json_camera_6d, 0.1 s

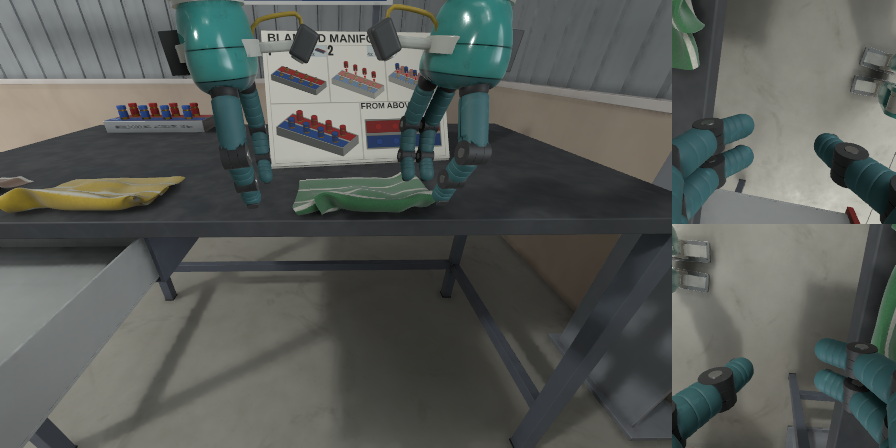R 99 -49 297, -8 85 52, -17 -52 84, 40, tips 0 -29 145, 12 28 146, -12 28 147. L -88 -46 296, 7 85 53, 18 51 -84, 39, tips 0 29 146, 12 -28 147, -12 -28 147. Base. Head 0 30. Camera 1058, 0 -87 -50
{"right": {"position": [0.099, -0.049, 0.297], "rotation": [-0.983, 0.019, -0.184, -0.167, -0.523, 0.836], "gripper": 0.040, "thumb": [0.000, -0.029, 0.145], "index": [0.012, 0.028, 0.146], "middle": [-0.012, 0.028, 0.147]}, "left": {"position": [-0.088, -0.046, 0.296], "rotation": [0.982, -0.155, 0.112, 0.176, 0.510, -0.842], "gripper": 0.039, "thumb": [0.000, 0.029, 0.146], "index": [0.012, -0.028, 0.147], "middle": [-0.012, -0.028, 0.147]}, "base": [0.000, 0.000, 0.000], "head": [0.000, 0.525]}

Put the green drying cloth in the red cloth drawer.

{"right": {"position": [0.098, -0.050, 0.297], "rotation": [-0.983, 0.021, -0.183, -0.167, -0.523, 0.836], "gripper": 0.040, "thumb": [0.000, -0.029, 0.145], "index": [0.012, 0.028, 0.146], "middle": [-0.012, 0.028, 0.147]}, "left": {"position": [-0.089, -0.046, 0.296], "rotation": [0.981, -0.157, 0.111, 0.176, 0.510, -0.842], "gripper": 0.039, "thumb": [0.000, 0.029, 0.146], "index": [0.012, -0.028, 0.147], "middle": [-0.012, -0.028, 0.147]}, "base": [0.003, -0.019, 0.002], "head": [0.000, 0.525]}
